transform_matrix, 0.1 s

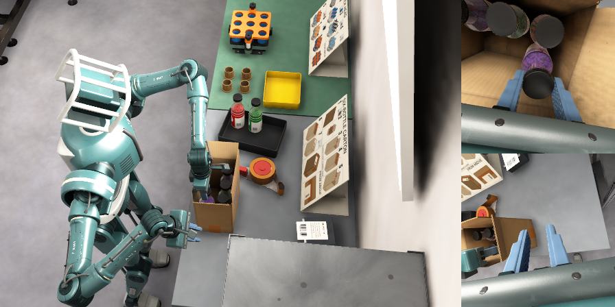R 410 -295 1222, 48 30 -82, 0 -94 -34, 24. L 395 -50 1083, 6 -2 -100, -2 -100 1, 39. Base. Camera 631 -1033 2703, -8 58 -81, 99 11 -2
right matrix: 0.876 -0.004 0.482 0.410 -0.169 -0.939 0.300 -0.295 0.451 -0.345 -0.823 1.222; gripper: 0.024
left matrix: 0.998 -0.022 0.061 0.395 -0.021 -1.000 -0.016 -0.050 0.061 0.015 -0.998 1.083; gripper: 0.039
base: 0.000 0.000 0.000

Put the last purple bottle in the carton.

right matrix: 0.876 -0.004 0.482 0.409 -0.170 -0.939 0.301 -0.295 0.452 -0.345 -0.823 1.222
left matrix: 0.998 -0.022 0.061 0.395 -0.022 -1.000 -0.014 -0.049 0.061 0.013 -0.998 1.065; gripper: 0.029
